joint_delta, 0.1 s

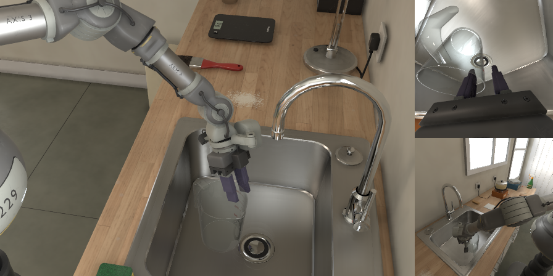R joints -56 92 -38 65 29 29 60, 564 265 125, 31 -27 -91, 50 86 -8, 36. Torso joints 360. Camera 632 -496 980, -14 73 -67, 98 19 0

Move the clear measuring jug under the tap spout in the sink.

R500500500500500500500493
